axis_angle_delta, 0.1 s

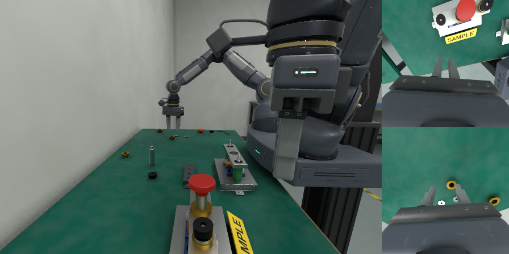R 528 -269 73, 0 0 -100, 87 -49 0, 50. L 302 486 217, 0 0 -100, -35 -94 0, 15. Base. Camera 413 696 314, 2 -97 -23, -100 -2 1

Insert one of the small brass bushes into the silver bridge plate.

right position: 1.2 -1.9 -2.0; rotation: -0.09 -0.25 -0.96 1.3
left position: 0.0 0.0 0.0; rotation: 0.92 0.38 -0.02 0.1
base: 0.0 0.0 0.0
